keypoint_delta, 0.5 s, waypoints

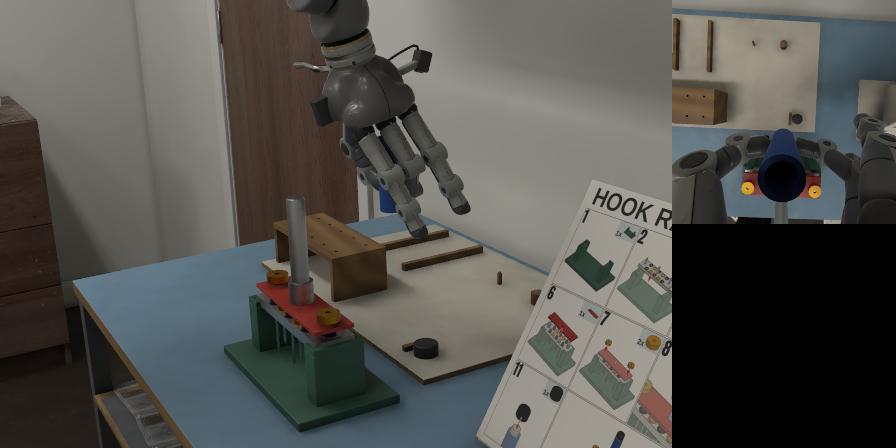R 56 326 1130, 26 96 13, 46 0 -89, 27, tips 0 -28 157, 30 99 175, 0 23 160, -30 98 175. Base. Camera 540, -2 31 95, 100 5 0

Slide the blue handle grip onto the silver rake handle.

R388449437505501485491501511t500504499i500500500m500493497r500500500 B500500500
